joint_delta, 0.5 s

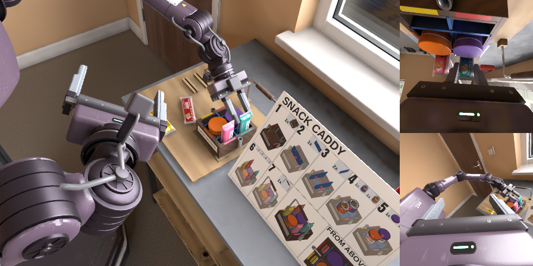R joints 79 47 -54 90 -62 60 -98, 478 -49 506, -31 94 -17, 88 21 -43, 110. L joints 64 61 -86 79 -23 14 66, 645 278 119, 56 -52 -64, 67 74 -1, 35. Torso joints 736. Base. Camera 689 -402 894, -15 60 -79, 97 24 0

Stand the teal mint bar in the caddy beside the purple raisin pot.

R501499499499500500499500 L495498500496507500498515 B500500500
